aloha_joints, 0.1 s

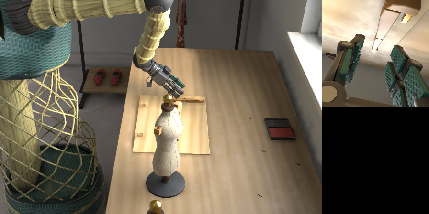R joints 106 14 30 122 26 70 -33, 682 -98 74, 74 -12 -67, 16 99 0, 45. Torso joints 726. Base. Camera 494 -1821 1220, 5 81 -58, 100 -5 1
[1.849, 0.249, 0.527, 2.128, 0.457, 1.227, -0.568, 0.40, 0.726, 0.000, 0.000, 0.000]

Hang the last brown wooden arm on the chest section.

[1.832, 0.246, 0.502, 2.135, 0.354, 1.237, -0.554, 0.40, 0.726, 0.000, 0.000, 0.000]
